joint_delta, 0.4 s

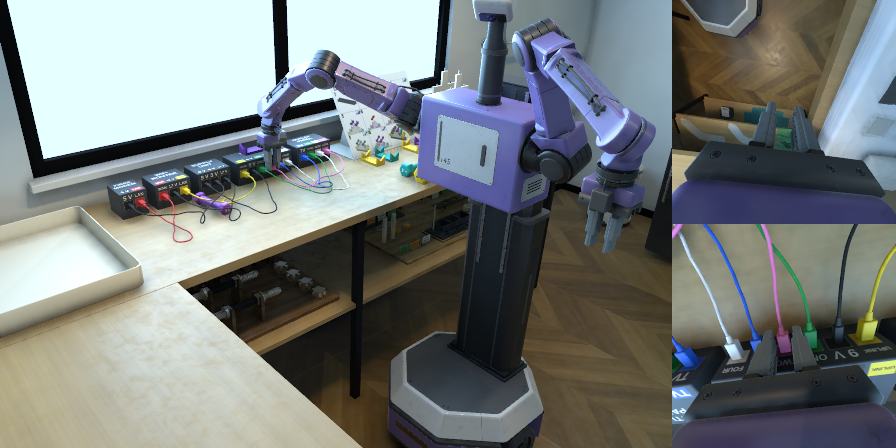R joints 126 35 -64 81 62 -62 12, 257 -727 55, 0 -3 -100, 100 1 0, 25. L joints 161 -14 -57 114 49 -82 -41, 329 486 277, 0 0 -100, 0 100 0, 24. Torso joints 681. Base. Camera 1337 915 801, -57 -69 -45, -77 64 0

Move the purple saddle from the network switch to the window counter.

R553449441525506429525500 L499501500499500501500500 B500500500
